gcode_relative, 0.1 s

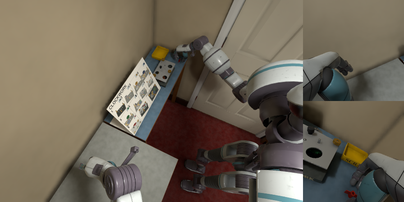R 437 -729 837, 2 0 -100, 94 -33 2, 36, tips 21 25 153, 30 82 154, 6 82 154. L 595 248 1149, 0 0 -100, -100 0 0, 119, tips 21 14 152, 30 -130 154, 6 -130 154. Base. Camera 403 281 1897, 12 -47 -88, -96 -28 2

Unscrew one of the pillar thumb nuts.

T1 G91 G1 X10.2 Y6.4 Z13.4 A0.0 B-0.1 C0.9 S28.3
T1 M100 (thumb) 0.0 1.7 0.2
